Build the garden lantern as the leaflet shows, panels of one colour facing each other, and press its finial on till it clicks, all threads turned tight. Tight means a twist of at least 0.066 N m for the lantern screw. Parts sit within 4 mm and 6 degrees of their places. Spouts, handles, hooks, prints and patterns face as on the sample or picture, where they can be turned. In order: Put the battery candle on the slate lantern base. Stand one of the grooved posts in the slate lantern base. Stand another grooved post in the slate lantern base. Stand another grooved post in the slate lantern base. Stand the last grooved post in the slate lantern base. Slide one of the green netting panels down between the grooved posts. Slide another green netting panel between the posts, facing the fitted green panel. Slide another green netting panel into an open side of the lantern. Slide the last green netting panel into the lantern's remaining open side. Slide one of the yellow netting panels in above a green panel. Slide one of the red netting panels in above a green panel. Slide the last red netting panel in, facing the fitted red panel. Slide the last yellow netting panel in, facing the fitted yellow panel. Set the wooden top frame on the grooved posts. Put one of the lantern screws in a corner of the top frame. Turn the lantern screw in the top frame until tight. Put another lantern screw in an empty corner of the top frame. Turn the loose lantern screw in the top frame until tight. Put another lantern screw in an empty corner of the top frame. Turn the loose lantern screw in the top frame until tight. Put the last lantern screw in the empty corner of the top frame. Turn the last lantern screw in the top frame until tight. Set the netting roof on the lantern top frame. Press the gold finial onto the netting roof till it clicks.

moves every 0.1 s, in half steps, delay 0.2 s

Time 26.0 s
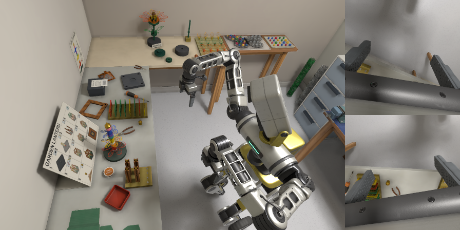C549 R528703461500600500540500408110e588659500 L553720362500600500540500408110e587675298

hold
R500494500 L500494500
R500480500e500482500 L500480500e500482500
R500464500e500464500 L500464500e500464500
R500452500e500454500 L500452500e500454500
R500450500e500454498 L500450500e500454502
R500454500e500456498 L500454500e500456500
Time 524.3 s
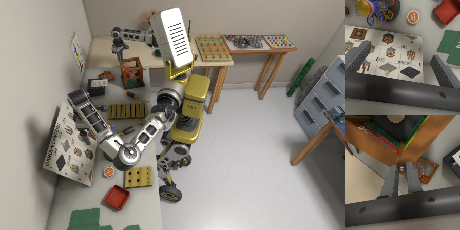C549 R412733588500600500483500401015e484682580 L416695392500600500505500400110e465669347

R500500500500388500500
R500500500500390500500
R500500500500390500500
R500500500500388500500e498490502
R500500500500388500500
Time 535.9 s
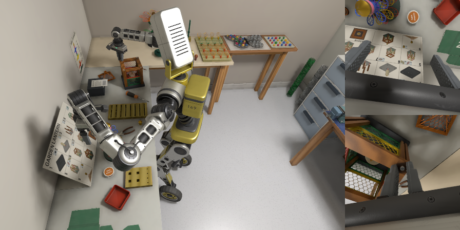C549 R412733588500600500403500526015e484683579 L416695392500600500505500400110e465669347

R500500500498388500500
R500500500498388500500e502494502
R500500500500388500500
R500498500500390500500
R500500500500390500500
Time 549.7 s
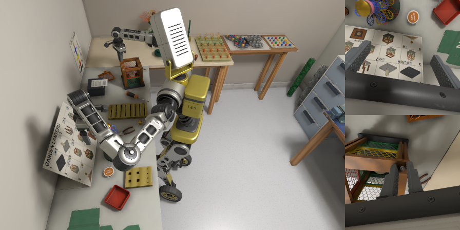C549 R412733588500600500426500567016e484683580 L416695392500600500505500400110e465669347

R500500500500416500500
R500502500500416500500
R500500500500436500500e498496500
R500500500500468500500
hold
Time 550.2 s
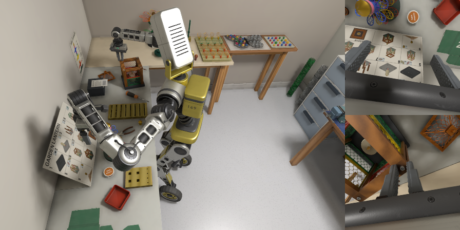C549 R412733588500600500400500500016e484683580 L416695392500600500505500400110e465669347

hold
hold
R500500500500502500484
hold
R500500500500500500500
hold
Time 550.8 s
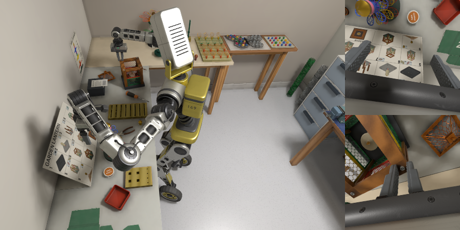C549 R412733588500600500400500497007e484683580 L416695392500600500505500400110e465669347

R500500500500524500500
R500500500500568500500
R500500500500598500500
R500500500500608500500e498498500
R500500500500610500500
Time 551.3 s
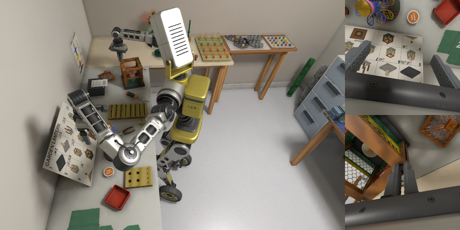C549 R412733588500600500408500538007e484683580 L416695392500600500505500400110e465669347

R500500500500610500500
R500500500500586500500
R500500500500542500500
hold
hold
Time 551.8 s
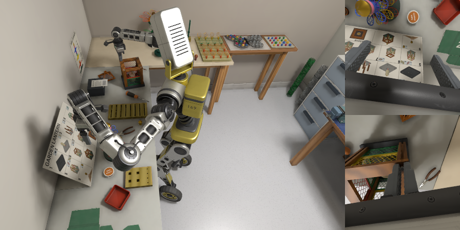C549 R412733588500600500462500593007e484683580 L416695392500600500505500400110e465669347

R500500500500500500510
R500500500500500500509
hold
hold
R500500500500492500500
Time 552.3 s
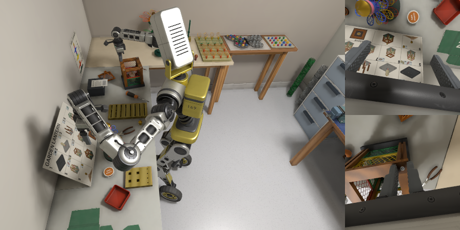C549 R412733588500600500463500593016e484683580 L416695392500600500505500400110e465669347

R500500500500456500500
R500500500500416500500e500490502
R500500500500396500500
R500498500500392500500
R500500500500390500500
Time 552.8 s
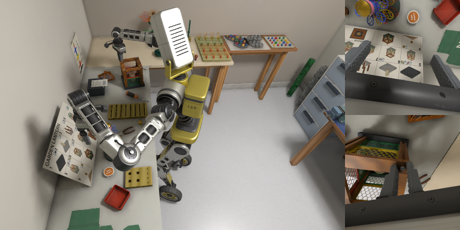C549 R412733588500600500421500562016e484682580 L416695392500600500505500400110e465669347

R500502500500398500500
R500500500500436500500
R500500500500476500500
hold
hold
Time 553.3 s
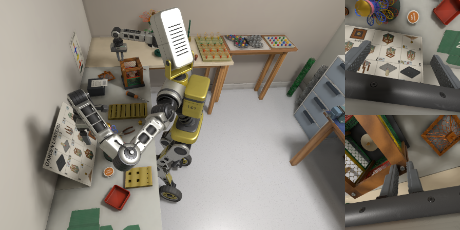C549 R412733588500600500400500497016e484683580 L416695392500600500505500400110e465669347

R500500500500502500484
hold
R500500500500500500500
hold
R500500500500508500500
R500500500500546500500e498496500
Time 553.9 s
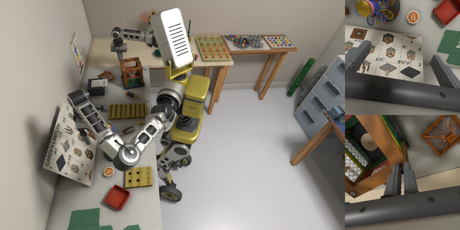C549 R412733588500600500400500497007e484683580 L416695392500600500505500400110e465669347

R500500500500586500500
R500500500500604500500
R500500500500608500500
R500500500500610500500e498498500
R500500500500604500500
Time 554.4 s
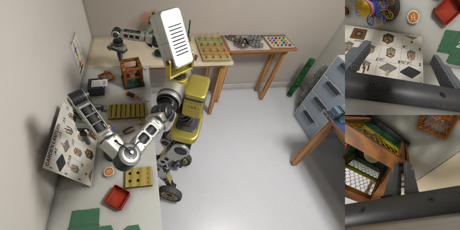C549 R412733588500600500417500556007e484683580 L416695392500600500505500400110e465669347

R500500500500566500500
hold
hold
hold
R500500500500500500512
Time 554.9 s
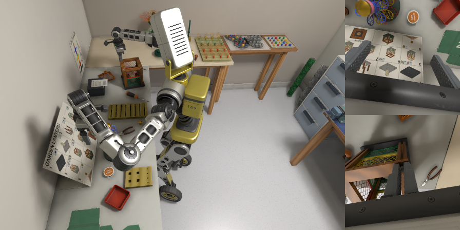C549 R412733588500600500463500593007e484683580 L416695392500600500505500400110e465669347

hold
hold
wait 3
R502482498500496500500
R503464493500492500500
R505464487500480500500
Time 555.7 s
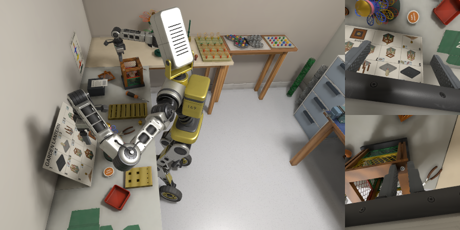C549 R412733588500600500462500593019e484683580 L416695392500600500505500400110e465669347

R508474480500470500500
R509484475500464500500
R508490473500462500500e510490506
R509494475500462498500
R509494475498462498500
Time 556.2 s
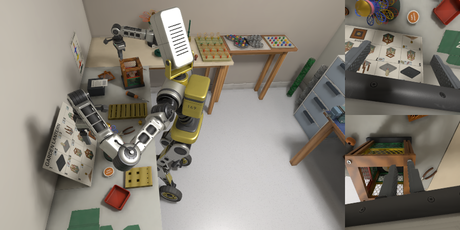C549 R414725583500600500438499579019e486680581 L416695392500600500505500400110e465669347

R509496475498462500500
R509498475500462500500
R508498473500462500500
R508498473500462500500
R511500475500462500500
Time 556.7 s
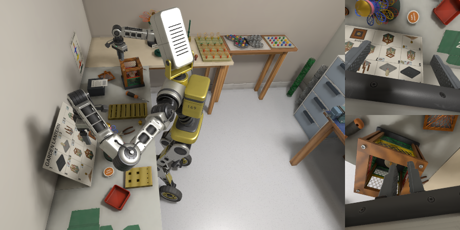C549 R417724576500600500414500552019e488680582 L416695392500600500505500400110e465669347

R511502475500462500500
R509502475500464500500
R508502473500464500500
R508502473498462498500
R509504475498462498500e500496500
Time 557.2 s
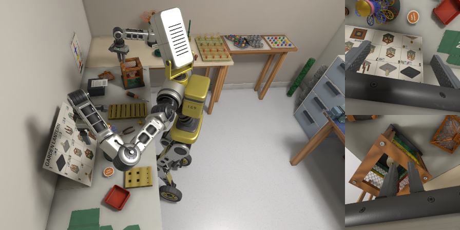C549 R419724570500600500402500522019e489681583 L416695392500600500505500400110e465669347

R509506475500462500500
R509508475500462500500
R509512475500464500500
R509516477500466500500
R508524482500472500500
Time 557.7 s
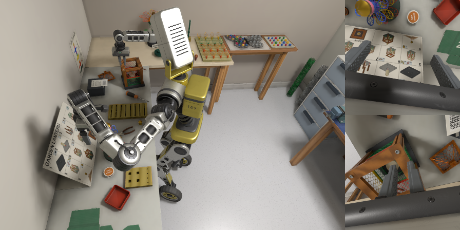C549 R422726562500600500401500483019e490681584 L416695392500600500505500400110e465669347

R503526487500480500500
R501518494
hold
hold
hold
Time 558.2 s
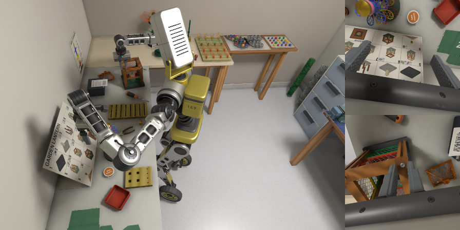C549 R423731559500600500405500468019e490683584 L416695392500600500505500400110e465669347

R500500500500498500500
R500500500500496500500
R500502500500494500500
hold
R500502500500496500500
R500502500500496500500
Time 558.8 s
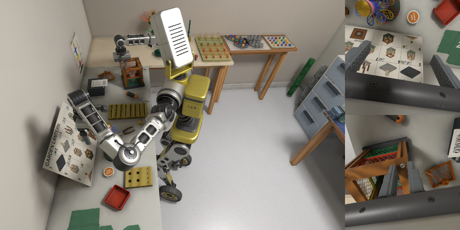C549 R423731559500600500406500465019e490683584 L416695392500600500505500400110e465669347

R500502500500494500500
hold
R500502500498496500500
R500502500498496500500
R500502500500496500500
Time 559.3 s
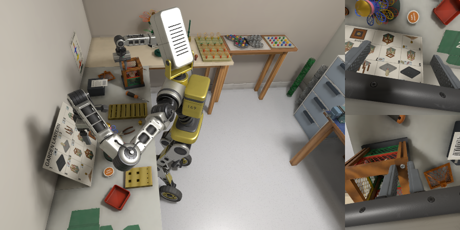C549 R423732559500600500408500461019e490684584 L416695392500600500505500400110e465669347

R500502498500494500500
R500502498500494500500
R500502500500496500500
R500502500500496500500
R500502500500496500500
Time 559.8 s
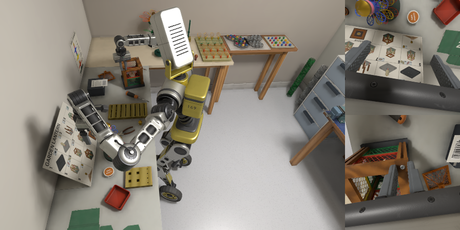C549 R423732559500600499410500457019e490684584 L416695392500600500505500400110e465669347

R500502500500496500500
R500502500500494500500
hold
R500500500500496500500
R500502500500496500500
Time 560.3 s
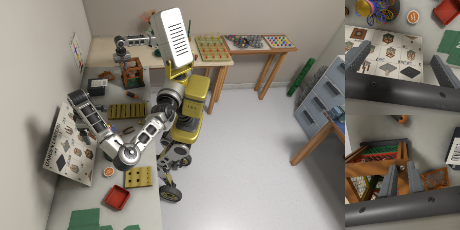C549 R423733559500600499412500453019e490684584 L416695392500600500505500400110e465669347

R500502500500494500500
hold
R500502500500496500500
hold
hold
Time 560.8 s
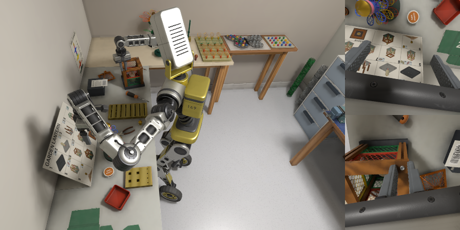C549 R423733559500600499414500450019e490684584 L416695392500600500505500400110e465669347

hold
R500500500500500500481
hold
hold
hold
R500500500500524500500
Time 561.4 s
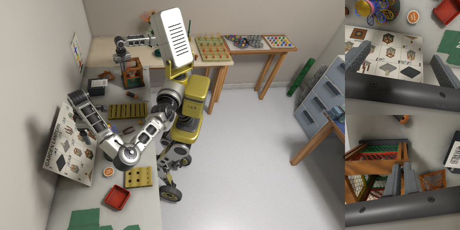C549 R423733559500600499414500449007e490684584 L416695392500600500505500400110e465669347

R500500500500568500500e502496502
R500500498500598500500
R500500498500608500500
R500500500500610500500
R500500500500610500500
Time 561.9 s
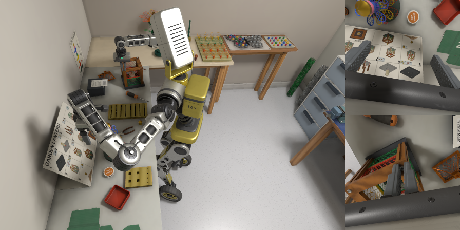C549 R423733559500600499402500519008e490684584 L416695392500600500505500400110e465669347

R500500500500586498500
R502500500500542498500
hold
hold
R502500500500500500512
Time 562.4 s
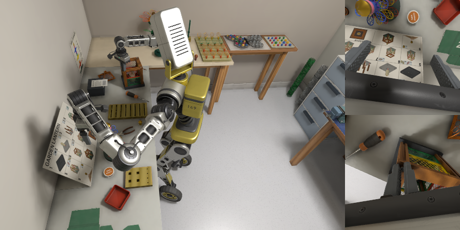C549 R422733559500600499423500563007e490685584 L416695392500600500505500400110e465669347

hold
hold
hold
R499482504502498500519e498480500
R498464511502494500500
R494462528505484497500
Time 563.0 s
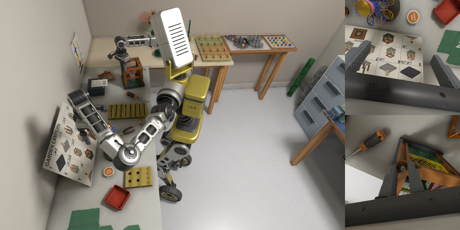C549 R423733559500600499422500563034e490684584 L416695392500600500505500400110e465669347

R492474547508474492500
R489486558510470491500
R487494560513468493500
R488498562513468495500
R487498560513468495500
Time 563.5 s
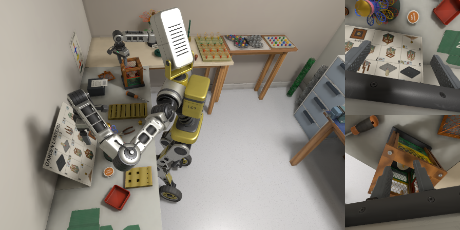C549 R420726571505600508410501544038e488680582 L416695392500600500505500400110e465669347

R489500560514470497500
R488500556512470497500
R490500545510476498500
R493498530508482498500
R495500515
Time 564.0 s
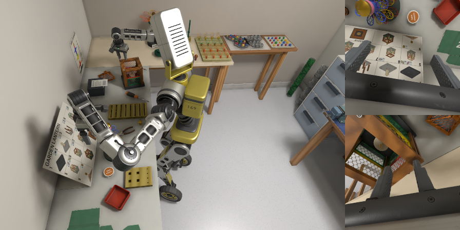C549 R417726585504598519402501520038e486679581 L416695392500600500505500400110e465669347

R499500506
hold
R500500500
B500500501
B500500511
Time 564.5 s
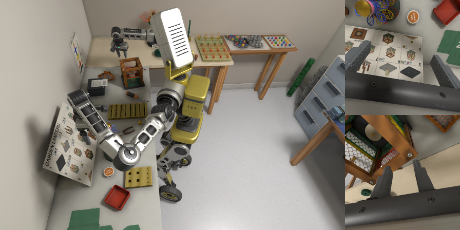C549 R417725589504597522401501514038e486679581 L416695392500600500505500400110e465669347

B500500527
R499500496 L502500498 B500500544
R497498497 B500500555
L502500498 B500500557
R500500500 B500500551
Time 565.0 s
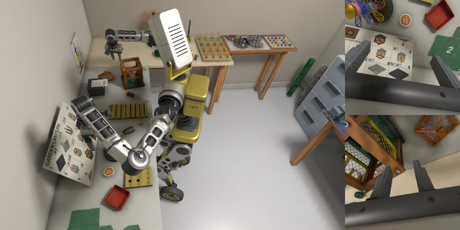C549 R400725572501597522400501500038e472679576 L428695377500600500519500402110e480669341

L500500500 B500500537
B500500518
R501500504 L498500502
L497500503
L498500502
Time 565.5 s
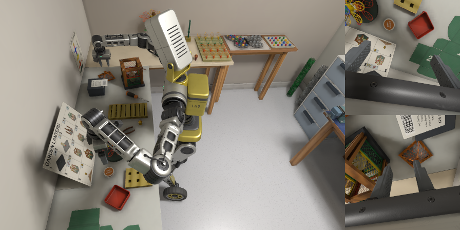C549 R390725560499597522400501491038e460679569 L436695368499600500528501404110e494669336

L500500500
hold
hold
R494508512502494500500
R489518523506486501500
R482532537509478502500
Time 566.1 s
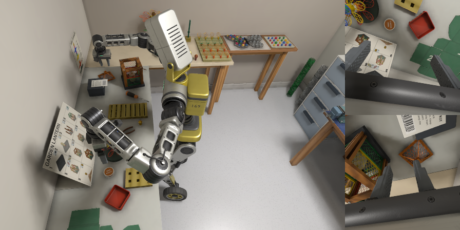C549 R390726561498597523401501490038e460679569 L436695369500600500528500404110e493669337

R476540549511474504500
R473544553513470503500
R472544556513468503500
R472546556513468505500
R471550554512468508500
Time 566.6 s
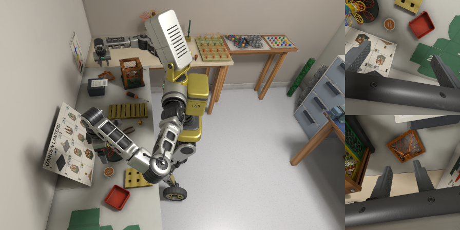C549 R384736574489594531406501465038e461683570 L435695369500600500528500404110e493669337

R473558551512470508500
R476562547510472506500
R483556533507480505500
R489544517503490503500
R495524505
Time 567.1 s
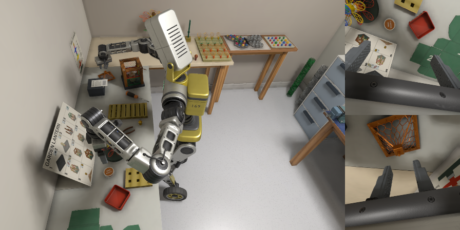C549 R377751586476590535418501443038e462691570 L435695369500600500528500404110e493669337

R498508500500500502500
hold
hold
R505516505e500498502
R508532508
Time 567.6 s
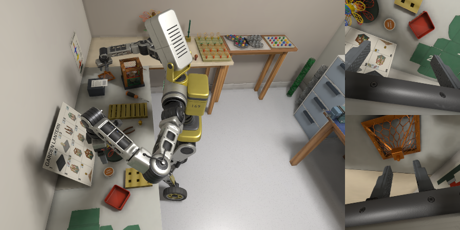C549 R376755587474590536419500441038e462692570 L435695369500600500528500404110e493669337

R504540507
R500538502
R500524498
hold
hold
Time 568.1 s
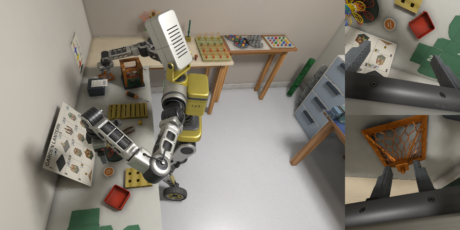C549 R377763588474590536419500442038e461695569 L435695369500600500528500404110e493669337

hold
R500500502500500500475
hold
hold
hold
hold
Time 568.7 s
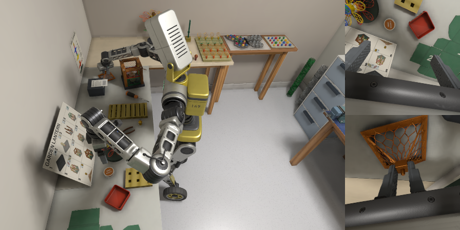C549 R377763588474590536419500441020e461695569 L435695369500600500528500404110e493669337

R500500500500500500491
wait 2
R500478500
R500454500
R502424500
R502404498
R504394499
R506392499e507450513
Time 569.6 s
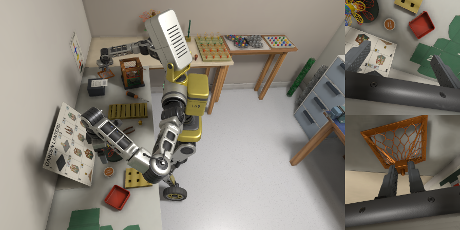C549 R378748588474590536419500441020e463689572 L435695369500600500528500404110e493669337

R508390498
R512390497500502498500
R520394497500504498500
R528396496500506500500
R543406492500508500500
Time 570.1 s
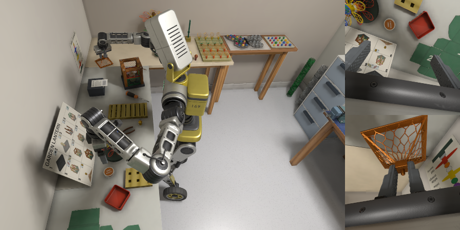C549 R380722588475590536418500442020e466677575 L435695369500600500528500404110e493669337

R563422490500510500500e541468527
R585452485500512500500
R601478483500514498500
R609494483500516498500
R611496481500518498500
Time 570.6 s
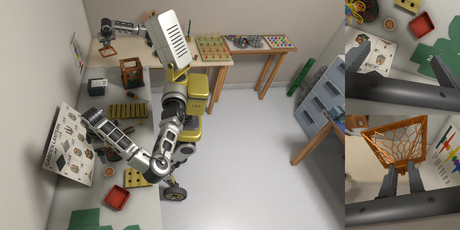C549 R397702585477590538414500450020e479671583 L436695369500600500528500404110e493669337

R611504481500518498500
R605516482500516498500
R583548485500514498500
R559574489498510498500
R533576492
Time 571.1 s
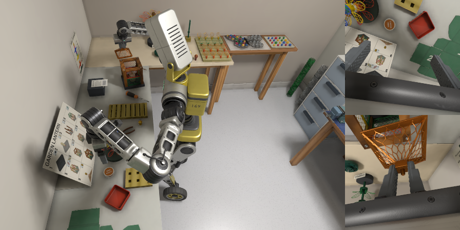C549 R425703580483590541407500463020e496676591 L436695369500600500528500404110e493669337

R514560497500502500500
R504532499
R500510500
hold
hold
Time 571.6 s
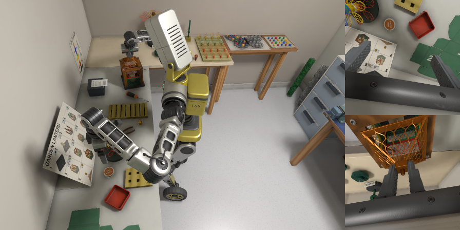C549 R432717579485590542406500466020e501679592 L435695369500600500528500404110e493669337

R500502500
R502506500
R502510500
R502510500
R502510500
R500510500
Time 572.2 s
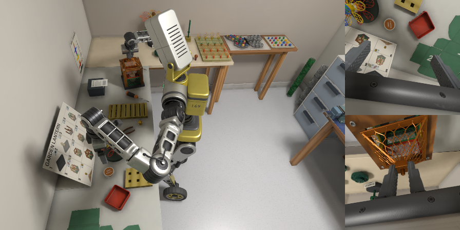C549 R432719579485590542406500466020e502680593 L435695369500600500528500404110e493669337

R500510500
R500510500
R500508500
hold
hold
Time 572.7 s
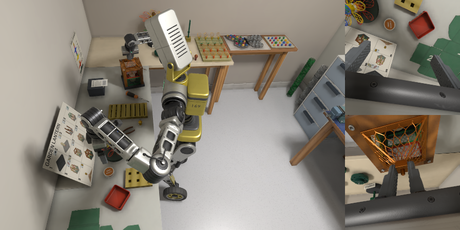C549 R432722579485590541406500466020e502680593 L435695369500600500528500404110e493669337

R500500500
hold
hold
hold
R500500500500500500518
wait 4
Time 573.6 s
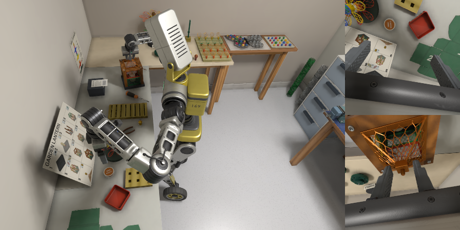C549 R432722579485590541406500466038e502680593 L435695369500600500528500404110e493669337

hold
R500480500500500500506
R501462494
R508464463495494497500
R516482429491488496500
R520506407489486496500
R522526399488484494500
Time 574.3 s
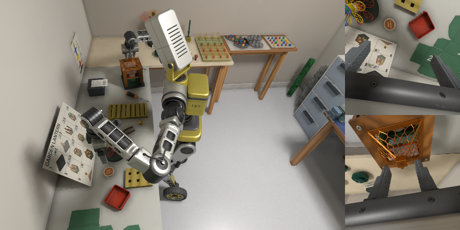C549 R434715569484592537408500461044e500679592 L435695369500600500528500404110e493669337

R523536396488484494500
R523540396488484494500
R522542399488484492500e451502485
R522542400488484492500
R522542400490484494500
